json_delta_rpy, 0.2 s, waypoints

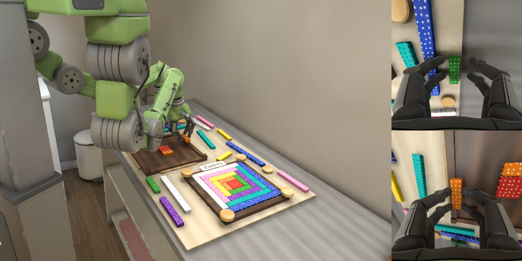R 529 -79 64, 21 -10 -97, -87 44 -23, 16, tips 18 -16 146, 18 15 145, -18 15 146, -18 -16 146. L 644 141 30, 0 1 -100, 47 88 0, 45, tips 18 31 147, 18 -31 146, -18 -30 147, -18 31 147. Base. Camera -375 -682 594, 78 47 -42, 53 -84 5

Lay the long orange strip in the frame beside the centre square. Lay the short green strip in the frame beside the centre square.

{"right": {"position": {"x": -68.3, "y": 21.3, "z": -1.6}, "rotation": {"roll": -0.2, "pitch": 0.2, "yaw": -0.3}, "grip": 0.01, "thumb": {"thumb_x": 0.0, "thumb_y": 10.2, "thumb_z": -4.0}, "index": {"index_x": 0.0, "index_y": -13.7, "index_z": -5.7}, "middle": {"middle_x": 0.0, "middle_y": -14.9, "middle_z": -6.0}, "ring": {"ring_x": 0.0, "ring_y": 15.4, "ring_z": -6.1}}, "left": {"position": {"x": 0.1, "y": -0.1, "z": 0.2}, "rotation": {"roll": 0.0, "pitch": -0.1, "yaw": 0.0}, "thumb": {"thumb_x": 0.0, "thumb_y": 0.1, "thumb_z": 0.0}, "index": {"index_x": 0.0, "index_y": -0.2, "index_z": 0.1}, "middle": {"middle_x": 0.0, "middle_y": -0.5, "middle_z": 0.0}, "ring": {"ring_x": 0.0, "ring_y": 0.4, "ring_z": -0.1}}, "base": {"forward": 0.2, "left": -0.2, "turn_left": 0.0}}
